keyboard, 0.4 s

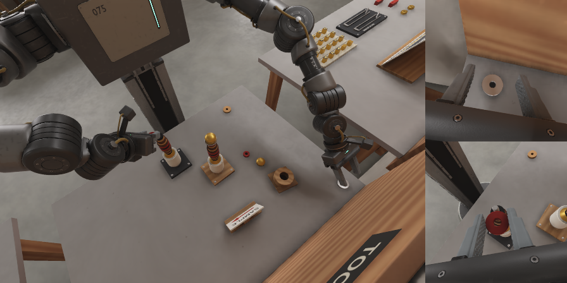R -241 485 328, 12 71 70, 99 -1 -16, 31. L 389 694 251, 42 71 -57, -81 0 -59, 59. Base. Camera 756, -9 85 52, 99 11 0

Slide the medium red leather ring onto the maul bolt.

R> d1 w10 x31
